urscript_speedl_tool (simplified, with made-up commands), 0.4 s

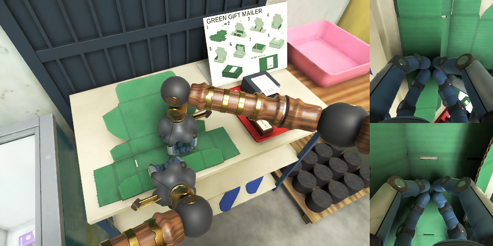R -26 690 431, 0 100 1, -37 0 -93, 15, tips 0 -17 179, 17 0 179, 0 17 179, -18 0 179. L -66 660 322, -29 67 68, -84 -53 16, 13, tips 0 17 179, 16 0 179, 0 -16 179, -17 0 179. Base. Camera 1530, 0 78 62, 100 0 0

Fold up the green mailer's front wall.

right: speedl(in_tool([-0.001, -0.001, 0.001, 0.00, 0.00, 0.00]), a=5)
right: rq_move(213)
right: set_thumb([0.000, -0.003, 0.001])
right: set_index([0.005, 0.002, 0.001])
right: set_middle([0.000, 0.002, 0.000])
right: set_ring([-0.001, 0.000, 0.003])
left: speedl(in_tool([0.007, -0.005, -0.024, -0.05, -0.06, 0.00]), a=5)
left: rq_move(232)
left: set_thumb([0.000, 0.000, 0.000])
left: set_index([0.003, 0.002, -0.001])
left: set_middle([-0.002, -0.004, 0.001])
left: set_ring([0.000, 0.000, 0.000])
set_base([0.000, 0.000, 0.000])
